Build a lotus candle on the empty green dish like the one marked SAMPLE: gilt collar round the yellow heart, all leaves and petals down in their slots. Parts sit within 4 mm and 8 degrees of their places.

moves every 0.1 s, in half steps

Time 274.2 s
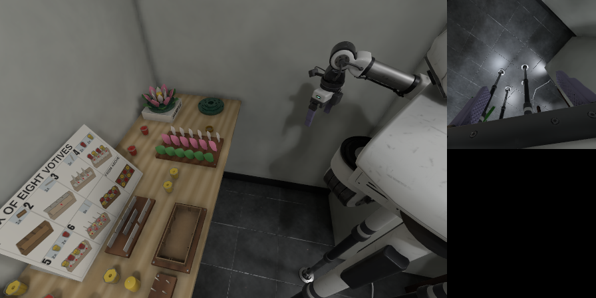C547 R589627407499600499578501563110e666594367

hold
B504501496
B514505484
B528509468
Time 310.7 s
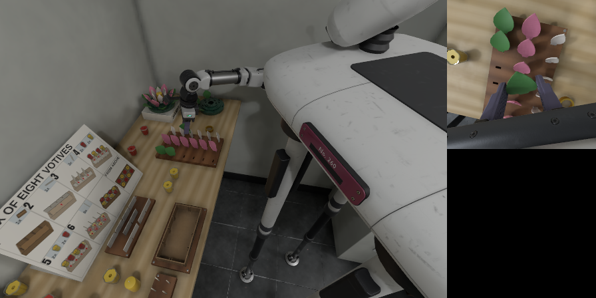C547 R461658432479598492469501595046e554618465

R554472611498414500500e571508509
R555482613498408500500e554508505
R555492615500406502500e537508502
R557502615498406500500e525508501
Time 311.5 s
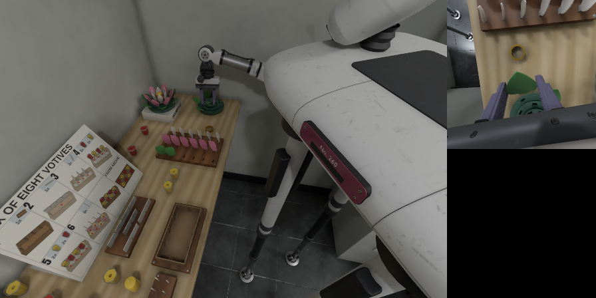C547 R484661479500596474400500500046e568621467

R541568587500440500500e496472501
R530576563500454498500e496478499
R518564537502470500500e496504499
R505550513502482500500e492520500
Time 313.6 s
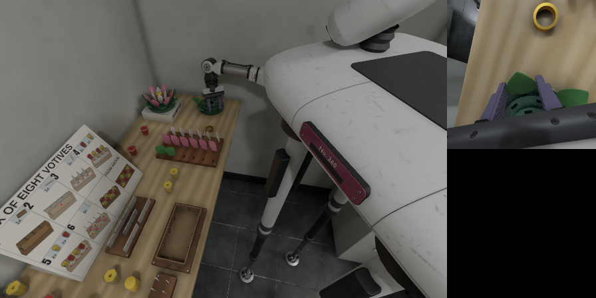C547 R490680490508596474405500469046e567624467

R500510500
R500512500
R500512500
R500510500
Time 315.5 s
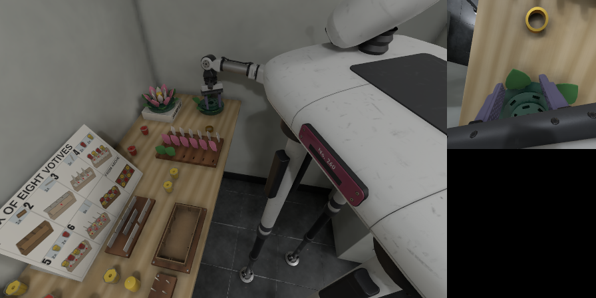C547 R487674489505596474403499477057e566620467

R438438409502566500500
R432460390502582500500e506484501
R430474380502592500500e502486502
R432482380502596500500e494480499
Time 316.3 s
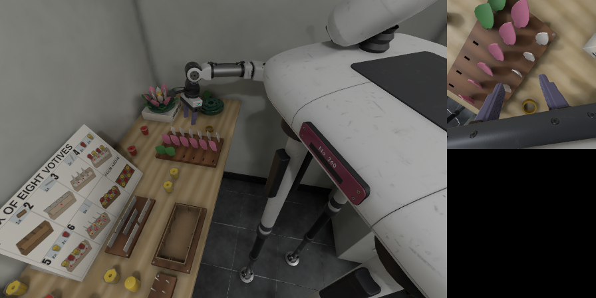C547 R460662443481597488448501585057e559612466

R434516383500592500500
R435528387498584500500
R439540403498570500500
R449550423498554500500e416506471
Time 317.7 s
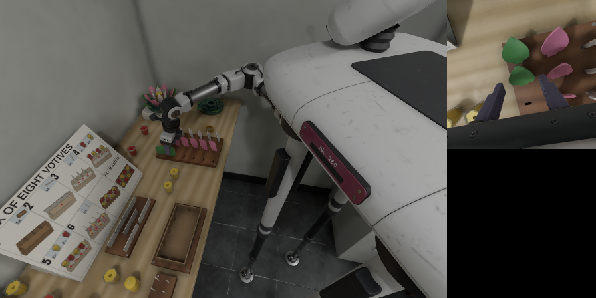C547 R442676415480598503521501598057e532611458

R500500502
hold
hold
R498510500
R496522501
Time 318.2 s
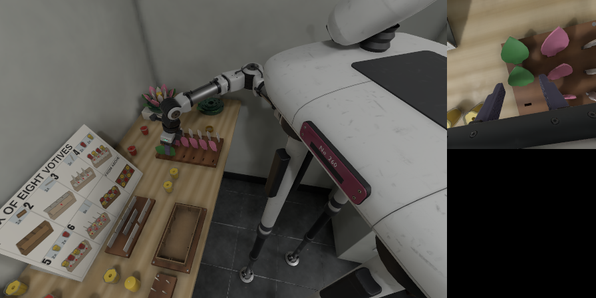C547 R442677415480598503521501598057e532611458

R496528501
R496528501
R496524499
R496518501500500500486
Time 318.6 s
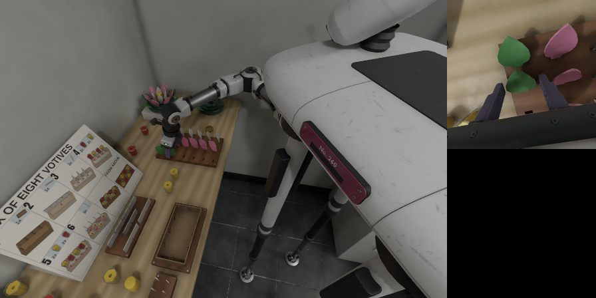C547 R441683415480598503521501598057e531615458

R498510500
hold
hold
hold
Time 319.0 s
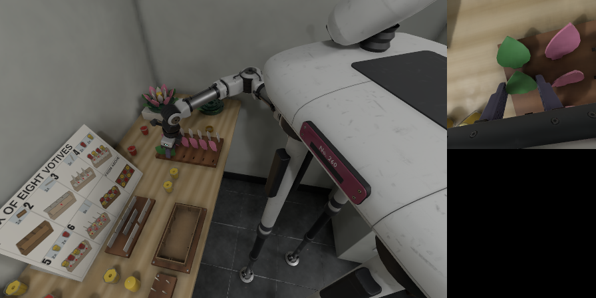C547 R441683415480598503521502598047e530615458

hold
R500498500
R500480500e498482498
R502458502500504500500e502470500
R512430518500520500500e513458503
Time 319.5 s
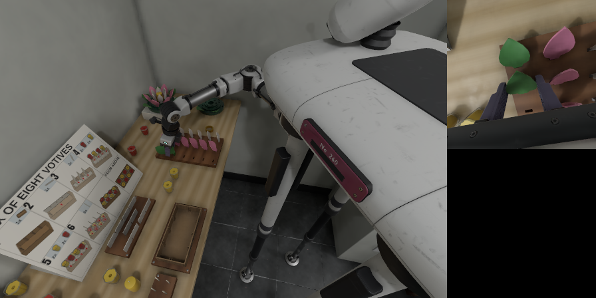C547 R441679415480598503522501598046e531612458

R525412540500542500500e533450509
R544410573500564502500e552446516
R561428594500580502500e574452521
R572444609501594504500e577456518
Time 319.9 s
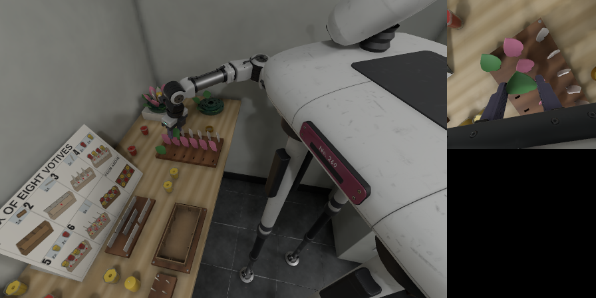C547 R448664426482598510553501585046e541602461

R575460615502604502500e572462513
R577472615502610502500e561468508
R577480613502614502500e554474505
R578488610502614500500e546480503
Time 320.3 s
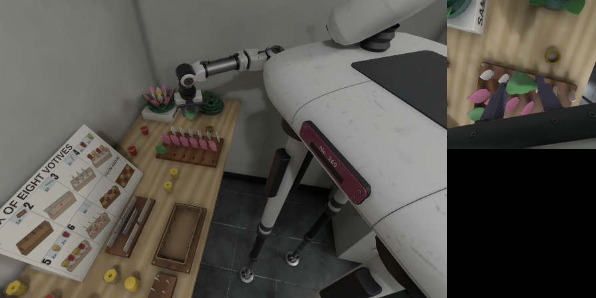C547 R465656452495598522599502515046e555595463

R578492606504614499500e539486502
R576500607504614499500e533490501
R578506606502614500500e531500504
R578512606502614500500e528508504
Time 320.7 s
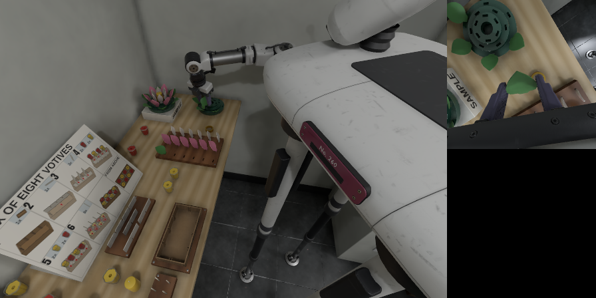C547 R481655475515597519578500437046e563593464

R578522606502610498500e524516505
R575534605502604498500e520524506
R572546601502594498500e516530507
R561564585502578500500
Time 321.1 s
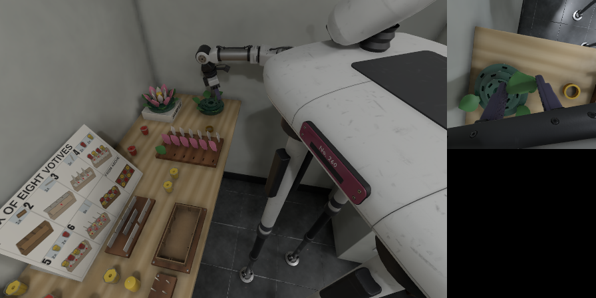C547 R497662496526597502513499401046e567598465

R547574566502560500500
R526568537502538500500
R512550516502520500500
R501526504502508500500
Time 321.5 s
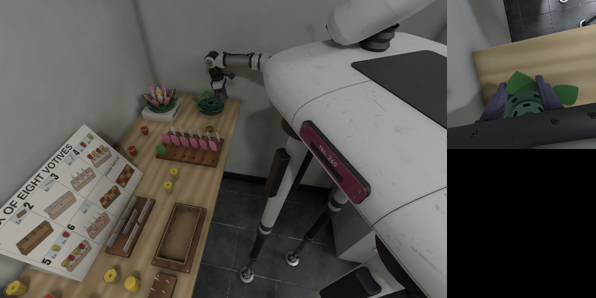C547 R504676506526596494480500402046e567607466

hold
hold
hold
R500502500498500500500
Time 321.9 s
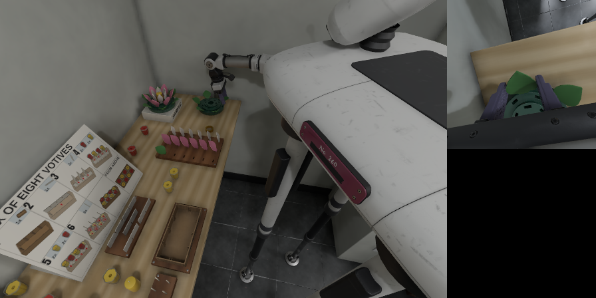C547 R504677506526596495480500402046e567608466

R502506502496500503500
R502510502496498503500
R502510502
R500510500
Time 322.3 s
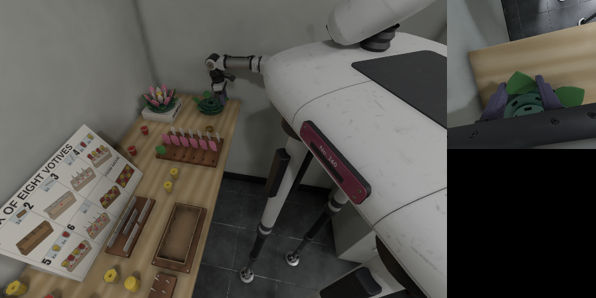C547 R504679506525597493480498402046e568609467

R500512500
R500512500
R500512500
R500512500
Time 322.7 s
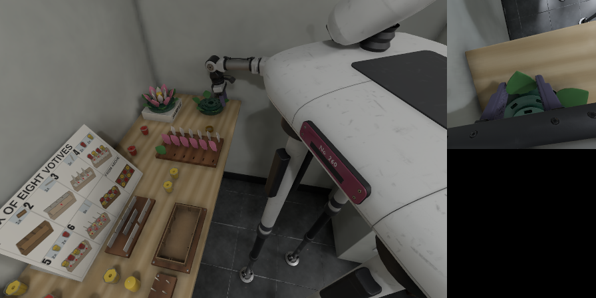C547 R504681506525597493480498402046e567610467

R500512500e498502500
R500512500e498502500
R500510500e498502500
R500510500e498502500
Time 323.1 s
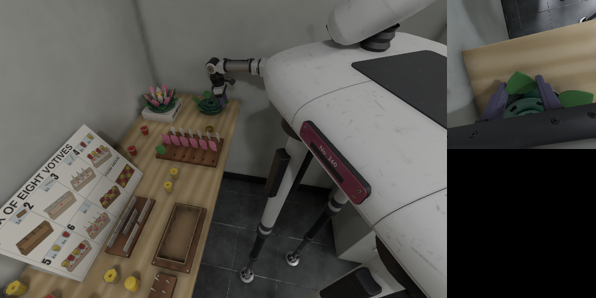C547 R504684506525597493480498402046e567611467

hold
hold
hold
R500500500498500500511
hold
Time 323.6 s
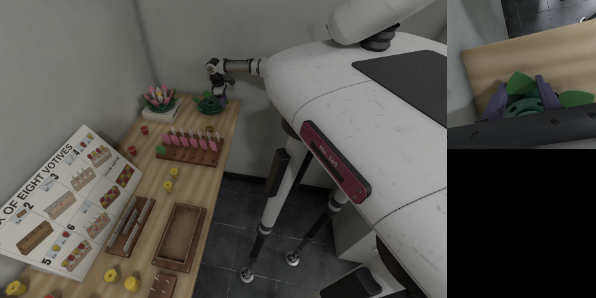C547 R504684506525597492480497402046e567611467

R500500500500500500500
hold
hold
hold
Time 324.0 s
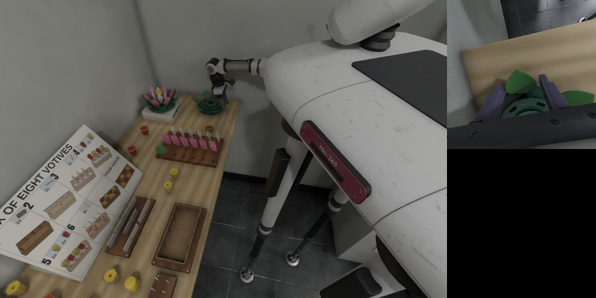C547 R504684506525597492480497402057e567611467

R498494500
R494476501
R483452497500492500500
R468428484500474500500
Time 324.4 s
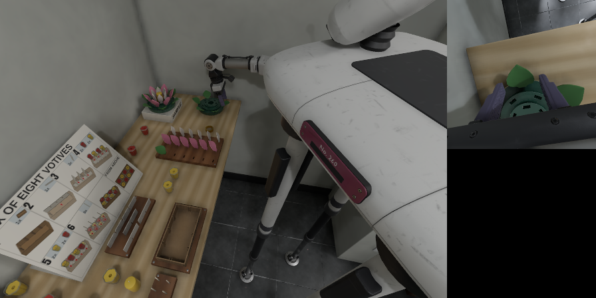C547 R502677506525597494484497401057e566609467

R449424462500452500500e480452492
R430446431500432500500e478456490
R421476406500416500500
R417494395500402502500
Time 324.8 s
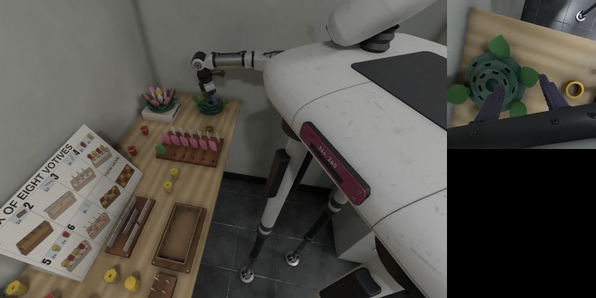C547 R487668490524597507536498407057e561601465

R419498397500394502500e474488495
R421500398498388500500e470488494
R424500400498388500500e468494494
R424502400498388500500e471504496
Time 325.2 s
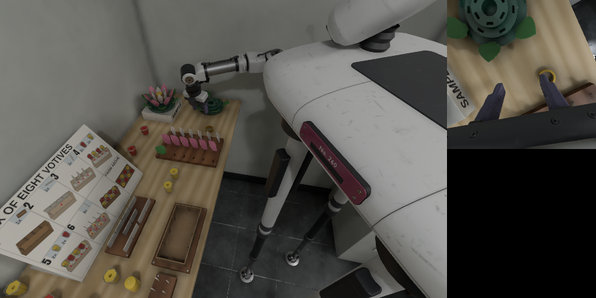C547 R473667471512597520588499453057e556599464

R426502399496388501500e468502494
R425502395496386501500e464506493
R424500393498388500500e460510492
R422500390498388498500e447518489
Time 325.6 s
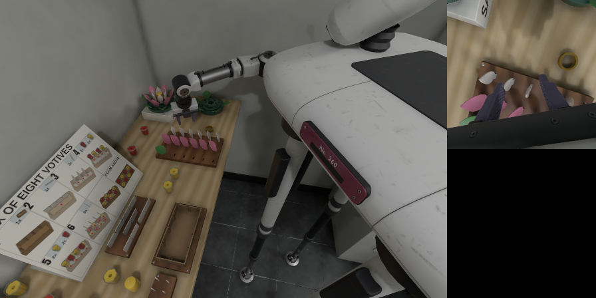C547 R455667447491598520591500542057e548600463

R419502386496390499500e435518483
R416502385496398499500e426520477
R418506391498410498500e425522473
R423520406498424498500e424528469
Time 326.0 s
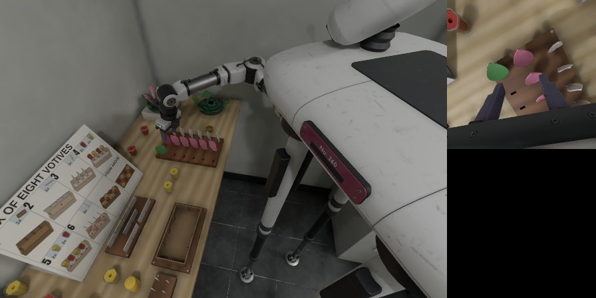C547 R438668423481598507542501591057e533604458

R437534434500444498500e439528472
R462542465500466500500
R483538489500484500500
R496520501
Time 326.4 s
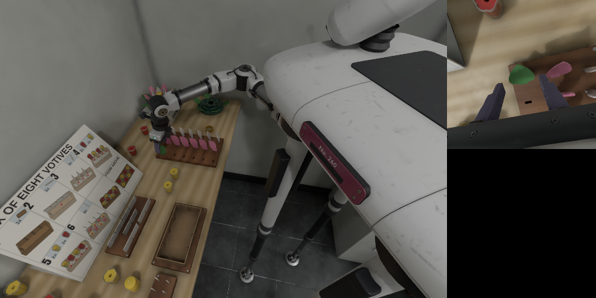C547 R431676417481598503521501598057e524610454

hold
hold
R498510500
R496522501
R494528501
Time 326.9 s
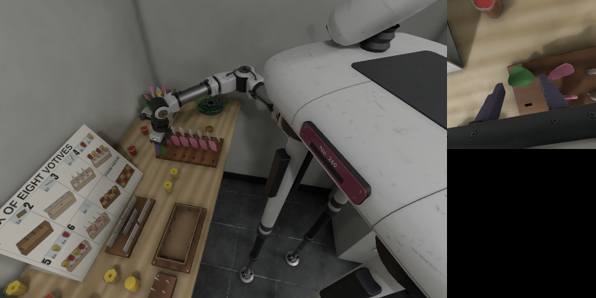C547 R431678417481598503521501598057e523612454

R494528501
R496524501
R496518501500498502486
R498510500
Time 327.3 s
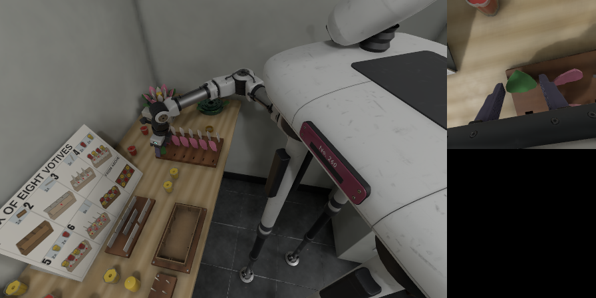C547 R430683417480598503521502598057e523615454

R500504500500500500500
hold
hold
hold
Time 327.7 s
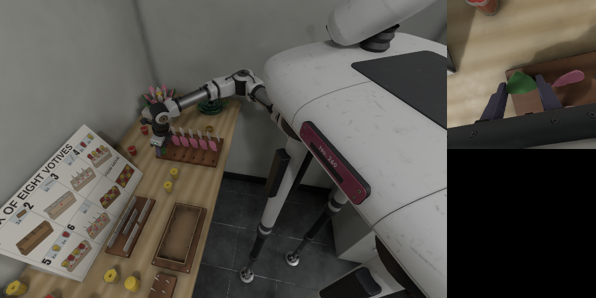C547 R430684417480598503521501598046e523615454

R500496500e498492498
R500480500e498482498
R500458502500502500500e504474501
R507428513500512500500e513464505
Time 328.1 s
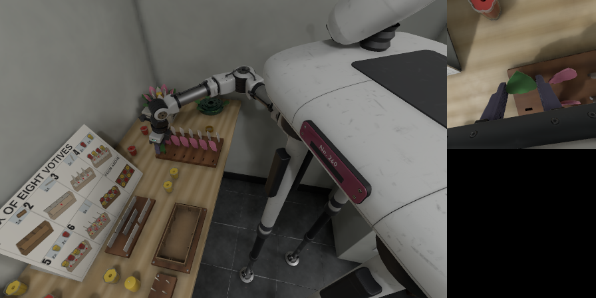C547 R430679417480598503521501598046e523612454

R518410529500524500500e527454511
R535408558500536502500e545450519
R550424583500544502500e563456526
R563444603500552502500e578460529
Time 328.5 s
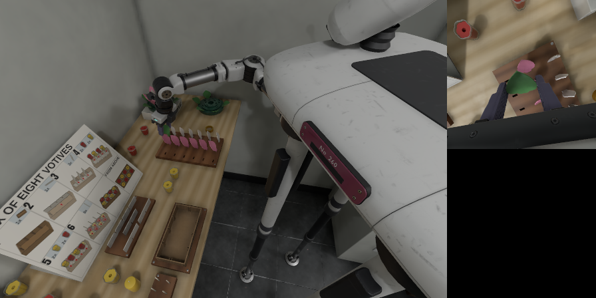C547 R438660431481598509548502588046e532603457

R569462614500558502500e579468526
R572478618502562502500e576478523
R572488618502566502500e569486518
R572498620502570502500e564486513
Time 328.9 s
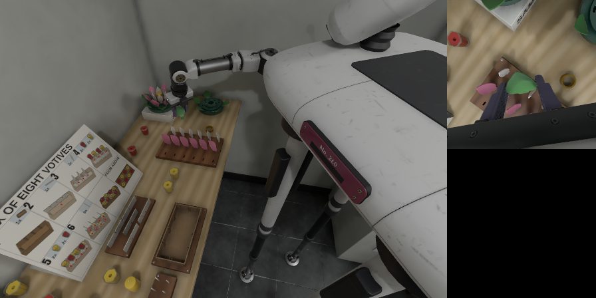C547 R451656452485597517578501563046e548598462

R574504619502572502500
R576508619502572500500
R576512617502572500500e540498506
R574518617504572499500e536502505
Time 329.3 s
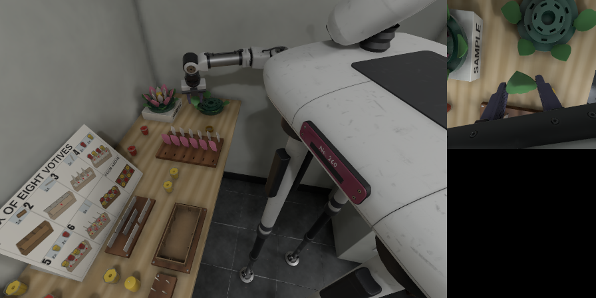C547 R466658477496597523599501515046e559597464

R573520615504570499500e529506504
R573526613504566499500e526514505
R575530613504564499500e517516505
R572534609502558500500e509520504
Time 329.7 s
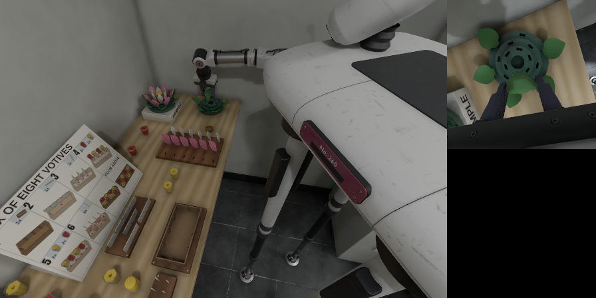C547 R482663501509597524594500466046e564599465

R570538608502552500500
R563542597502542500500
R554546583502532500500
R534544556502522500500
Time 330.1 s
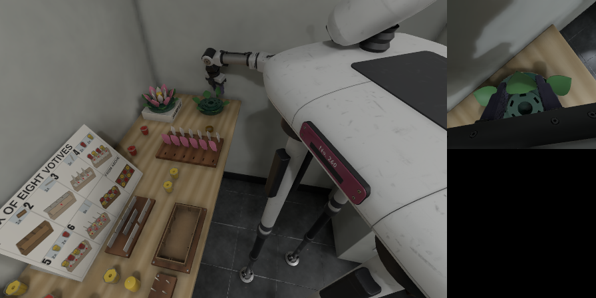C547 R496674523517597520577500436046e564606466

R516538529502512500500
R504522509
hold
hold
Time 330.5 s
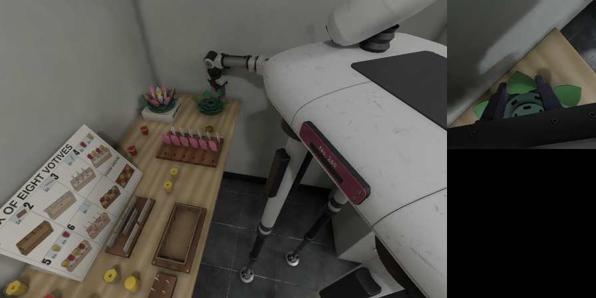C547 R497678526518596520575500434046e563610466

hold
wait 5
R498502500
R498506502496500501500e492498500
R499510504494500501500
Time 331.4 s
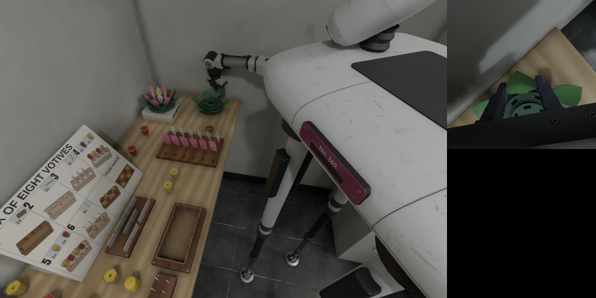C547 R497678526517597519575499434046e562610466

R499510504
R500512500
R500510500
R502512500
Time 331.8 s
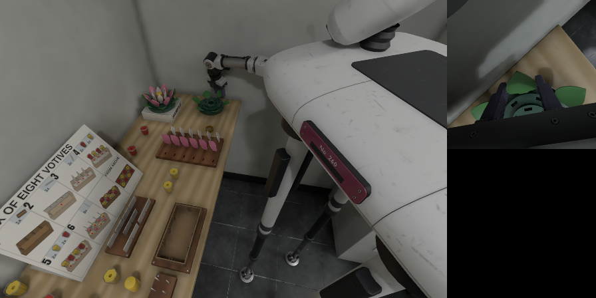C547 R497680526517597517575499434046e562611466

R500512500
R500512500
R500510500
R500510500
